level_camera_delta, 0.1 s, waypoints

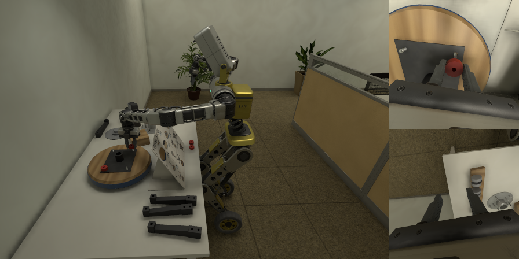R -17 567 1774, -20 98 0, 16 3 -99, 52. L -372 729 1042, -1 100 0, 100 1 -7, 35. Base. Camera 839, 0 51 86, 100 -1 0

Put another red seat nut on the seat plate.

R500500500500500499500 L500502510500501500495 B500500500
